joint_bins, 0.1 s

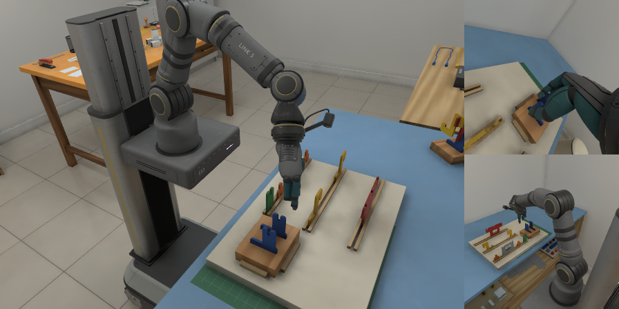R joints 7 18 -4 98 -43 46 91, 528 -174 136, 14 0 -99, 29 -96 4, 16, tips 13 19 104, 13 59 105, 6 36 62. Torso joints 465. Base. Camera 707 -646 586, -47 68 -56, 84 54 -5

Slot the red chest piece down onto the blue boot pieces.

131 128 131 128 131 121 113 51 128 128 128 128 128 128 128 128 128 128 128 128 128
